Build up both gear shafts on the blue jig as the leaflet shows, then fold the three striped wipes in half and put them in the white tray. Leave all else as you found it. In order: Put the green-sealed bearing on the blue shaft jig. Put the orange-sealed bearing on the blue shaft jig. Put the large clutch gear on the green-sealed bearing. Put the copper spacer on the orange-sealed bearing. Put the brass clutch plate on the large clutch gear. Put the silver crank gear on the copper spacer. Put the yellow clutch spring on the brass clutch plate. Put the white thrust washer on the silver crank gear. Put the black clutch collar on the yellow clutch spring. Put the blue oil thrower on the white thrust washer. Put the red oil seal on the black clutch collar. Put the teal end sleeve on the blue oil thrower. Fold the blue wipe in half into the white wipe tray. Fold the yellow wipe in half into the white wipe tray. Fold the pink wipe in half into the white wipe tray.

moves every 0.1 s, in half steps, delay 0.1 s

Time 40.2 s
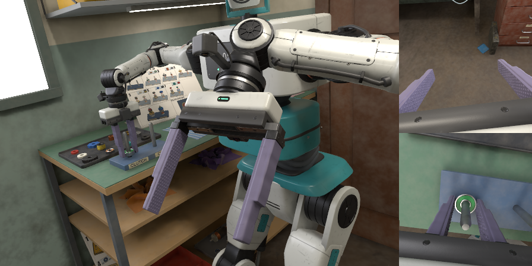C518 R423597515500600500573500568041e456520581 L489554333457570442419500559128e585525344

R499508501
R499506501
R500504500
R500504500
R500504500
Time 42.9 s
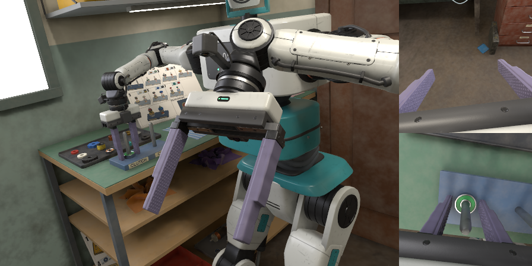C518 R423597515500600500573500568053e456520581 L489554333457570442419500559128e585525344

R479466522
R462476541
R452486551
R451494555
R449498557500500500500
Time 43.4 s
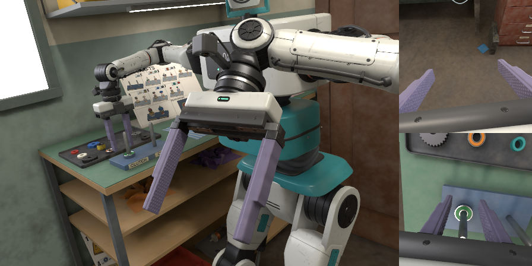C518 R414591524500600500573500568053e460519584 L489554333457570442420500559128e585525344

R448500558500500500497
R449502557500500500497
R451504555
R456514549501500501497
R464524541501500501497
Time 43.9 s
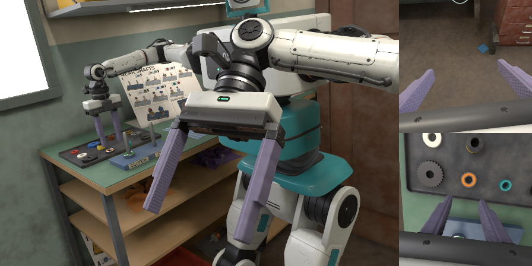C518 R400592540501600499573500568051e460518584 L489554333457570442420500559128e585525344

R477526525
R490522510
R497512503
hold
R500500500
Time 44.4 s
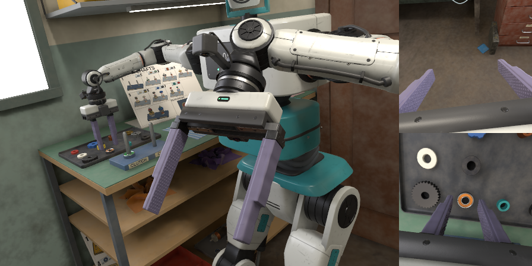C518 R396597544500600500573500568050e459518583 L489554333457570442419500559128e585525344

hold
hold
R501504499
R501508499501500501500
R500510500
R500510500
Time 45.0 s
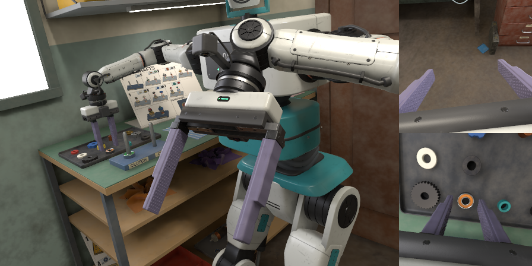C518 R396599544500600501573500568050e459518583 L489554333457570442419500559128e585525344

R500510500
R500510500
R500510500
R500510500
R500510500
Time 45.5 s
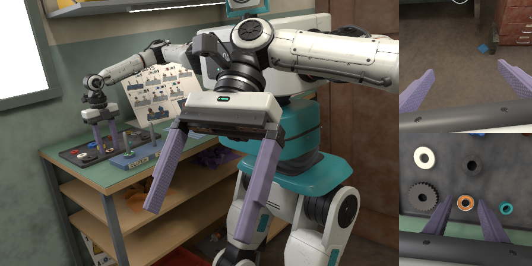C518 R396602544500600501573500568050e459518583 L489554333457570442419500559128e585525344

R500510500
hold
hold
hold
R500500500499500501494
hold
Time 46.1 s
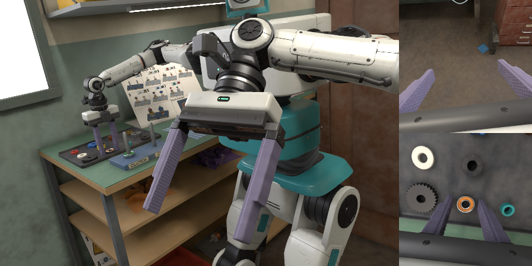C518 R396603544499600500573500568050e459518583 L489554333457570442419500559128e585525344

hold
R500500500
hold
R500500500500500500494
hold
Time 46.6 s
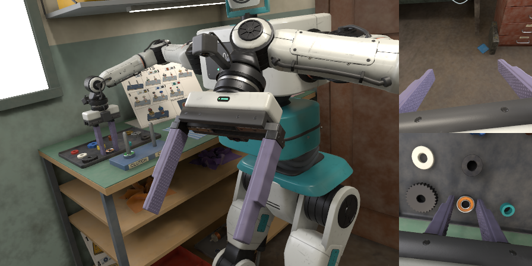C518 R396603544499600500573501568038e459518583 L489554333457570442419500559128e585525344

R500500500500500500494
hold
R500500500500500500494
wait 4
R500482500
R500460500e504506504
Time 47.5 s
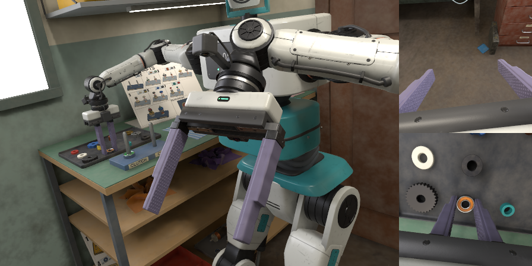C518 R396602544499600500573501568034e459518583 L489554333457570442419500559128e585525344

R501438501500500497500
R506424500
R518424498
R532428495
R548440490
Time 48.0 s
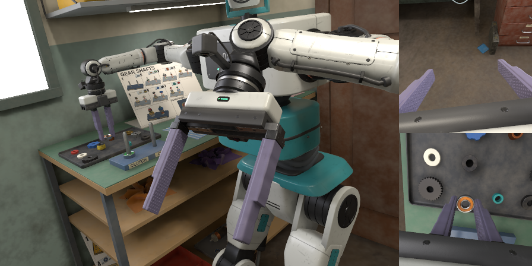C518 R399584544500600500573500568034e463518585 L489554333457570442419500559128e585525344

R562452490
R572464488
R576474486e544500517
R579484486e547504517
R580490485e549500516
